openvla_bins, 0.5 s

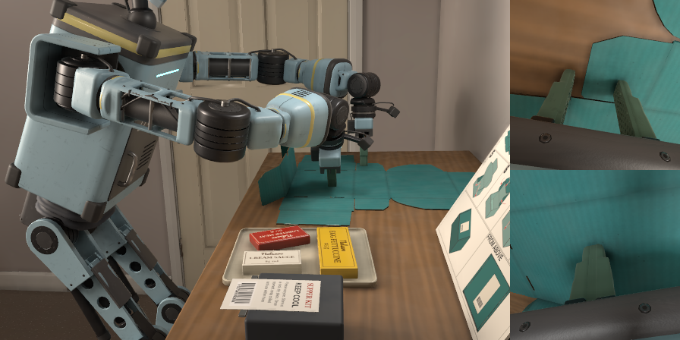R 189 28 1300, 14 76 64, -13 65 -75, 0. L 305 -28 1488, 3 98 18, -19 18 -96, 43. Base. Camera 390, -5 -96 -26

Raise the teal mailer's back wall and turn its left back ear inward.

128 128 128 128 128 128 1 126 106 116 119 128 130 94 128 128 128
